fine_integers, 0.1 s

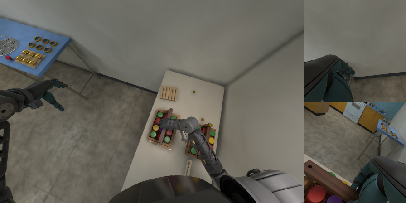R 268 -112 976, -7 4 -100, 49 87 0, 21, tips 16 28 124, 21 64 125, 4 64 125, -12 63 122. L 461 363 1290, 0 0 -100, -100 0 0, 96, tips 15 12 123, 21 -106 124, 4 -106 125, -13 -107 122. Base. Camera 213 -10 1722, 33 -6 -94, -18 -98 0
26828,-11242,97611,-7704,-29694,-365,2080,1555,2781,12417,2059,6363,12510,395,6359,12458,-1223,6273,12153,46059,36320,128986,22210,-22211,2,9600,1511,1201,12308,2107,-10567,12423,401,-10620,12530,-1250,-10691,12154,0,0,0

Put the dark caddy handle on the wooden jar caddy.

27019,-10771,97201,-7314,-29790,-349,619,1588,4702,11818,2050,5228,12165,418,5942,12309,-1264,6011,12083,46068,36327,128998,22208,-22211,1,9600,1511,1201,12308,2107,-10567,12423,401,-10620,12530,-1250,-10691,12154,-14,6,0
